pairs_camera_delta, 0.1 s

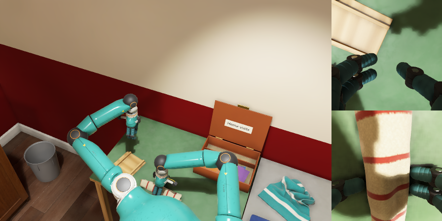R -20 417 1532, -1 75 66, -44 59 -68, 54, tips 0 -35 133, 12 35 135, -12 36 135. L -171 128 1601, 0 74 67, 27 -65 72, 25, tips 0 21 145, 12 -20 146, -12 -21 146. Base. Camera 1336, 0 -75 -66

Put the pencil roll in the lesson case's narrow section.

R: position x=+0 y=+2 z=+1 grip=+1 thumb thumb_x=+0 thumb_y=-1 thumb_z=+0 index index_x=+0 index_y=+0 index_z=+0 middle middle_x=+0 middle_y=+0 middle_z=+0 | L: thumb thumb_x=+0 thumb_y=+0 thumb_z=+0 index index_x=+0 index_y=-1 index_z=+0 middle middle_x=+0 middle_y=+0 middle_z=+0
